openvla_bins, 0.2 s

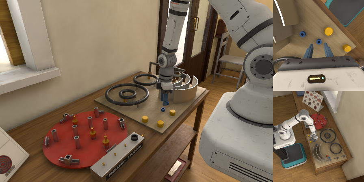R 145 53 911, 0 89 45, 10 45 -89, 37. Base. Camera 535, 0 -89 -46

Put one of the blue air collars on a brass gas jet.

127 145 135 128 128 128 86 128 128 128
